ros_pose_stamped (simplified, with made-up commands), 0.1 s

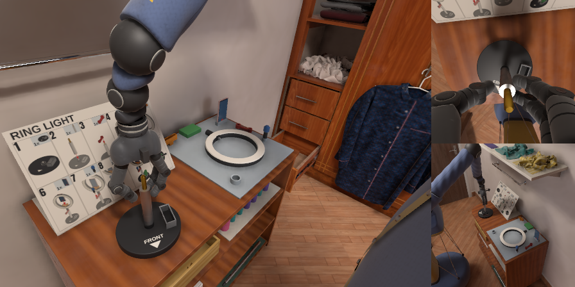R 618 201 160, 0 -1 -100, -2 -100 1, 28, tips 0 -26 176, 15 25 178, -15 24 178. Base. Camera 178 380 617, 60 -57 -56, -65 -75 7
pose: {position: {x: 0.6177, y: 0.2007, z: 0.1599}, orientation: {x: 1.000, y: -0.011, z: 0.000, w: 0.004}}
gripper: {position: 0.0281}
thumb: {thumb_x: 0.0000, thumb_y: -0.0262, thumb_z: 0.1764}
index: {index_x: 0.0152, index_y: 0.0248, index_z: 0.1780}
middle: {middle_x: -0.0152, middle_y: 0.0241, middle_z: 0.1777}
base: {forward: 0.0000, left: 0.0000, turn_left: 0.000}

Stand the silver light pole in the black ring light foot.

pose: {position: {x: 0.6168, y: 0.2005, z: 0.1604}, orientation: {x: 0.976, y: 0.218, z: 0.001, w: 0.004}}
gripper: {position: 0.0277}
thumb: {thumb_x: 0.0000, thumb_y: -0.0263, thumb_z: 0.1764}
index: {index_x: 0.0152, index_y: 0.0239, index_z: 0.1780}
middle: {middle_x: -0.0152, middle_y: 0.0239, middle_z: 0.1776}
